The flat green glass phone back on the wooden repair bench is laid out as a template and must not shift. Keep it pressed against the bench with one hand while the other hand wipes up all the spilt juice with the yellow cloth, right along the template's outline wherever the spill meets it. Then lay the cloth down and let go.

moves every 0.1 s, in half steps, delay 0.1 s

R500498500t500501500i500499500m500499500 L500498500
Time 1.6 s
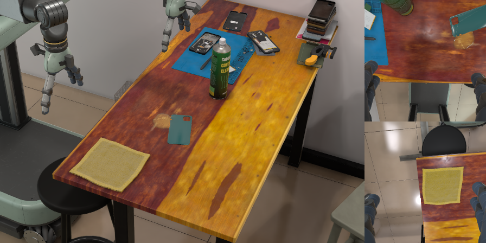C539 R431743579500600500544500590126t500425646i512574647m488574647e415689598 L507755676500600500456500410126t500575645i512426647m488426647e487698690

R505504503500496500500t500512500i500488500m500488500 L501500496498500501500
R512514505500492500500 L501504489494498502500
R525532507500482500500t500511499i500489499m500489499 L503508478487496504500
R539548509500474500500t500507499i500490499m500490499 L507514468479492507500
R550564511500466500500t500506500i500489500m500489500 L509518457473490509500
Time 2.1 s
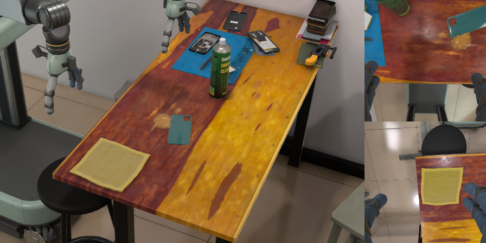C539 R433747580500600500538500593106t500438646i512561647m488561647e418693598 L508756674499600495458495410126t500575645i512426647m488426647e488699690

R555572514500460500500t500506500i500488500m500488500 L511522448469488508500
R557578515500458500500t500506500i500489500m500489500 L511526442467488509500
R559578514499456498500t500507500i500495500m500495500 L510528440465488509500
R559578512499456498500t500508500i500496500m500496500 L510530440465488509500
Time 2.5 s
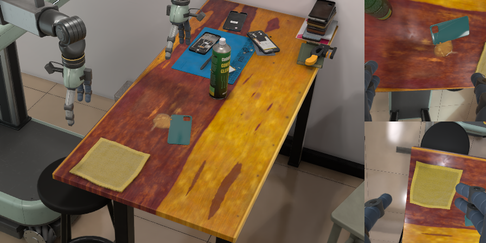C539 R443760582499600500515500599085t500445646i512547647m488547647e427704600 L509760664494597477465477409126t500575645i512426647m488426647e492704691

R557576513499456498500t500504500i500499500m500499500 L511532442463488510500
R550574511500458500500t500505501i500492500m500492500 L511536442463488510500
R545572510500458500500t500503500i500499500m500499500 L511540442466488511500
R539570509500464500500i500498500m500498500 L511544442466488511500
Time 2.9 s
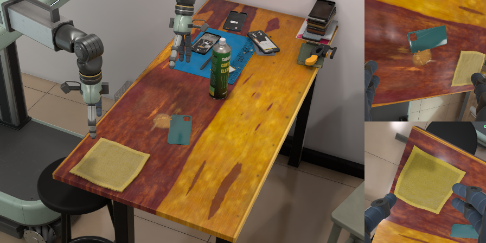C539 R453774584500600500488500599075t500451646i512543647m488543647e435715601 L511766653491590457473456414126t500575645i512426647m488426647e496714692

R535570510500472500500t500502499i500503500m500503500 L510546440465486509500
R530572509500484500500i500502500m500502500 L508550441465486509500
R523578507499492498500 L508552441465486509500
R516582503 L509552443465488509500
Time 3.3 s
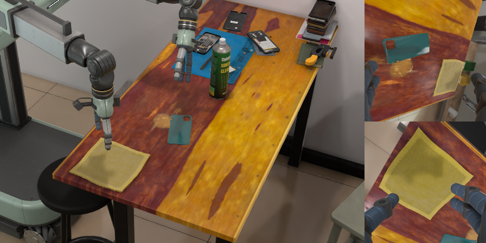C539 R459787585499600500473499596073t500454645i512544647m488544647e440726602 L513774642490578439483438424126t500575645i512426647m488426647e498727692

R507586502 L509548449469490508500
R503578501 L507540458475492506500
R501564502 L505530469481494506500
R501542502 L502518480487494504500
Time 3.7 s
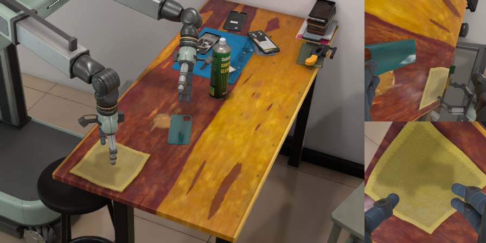C539 R460801586500600500472500596073t500454645i512545647m488545647e441738602 L514782633490566425490425435126t500575645i512426647m488426647e499740691

hold
hold
R498498501
hold
